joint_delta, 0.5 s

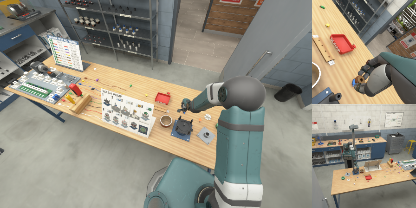R joints -33 44 114 -15 0, 503 309 153, -1 0 -100, 84 55 -1, 20, tips 15 28 124, 24 62 125, 6 63 125. Torso joints 825. Base. Head 35 56. Camera -2 214 915, 46 32 -83, 57 -82 0

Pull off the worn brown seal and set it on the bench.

R497705212577499485t501510497i499494498m500495498 B500500500 E500500
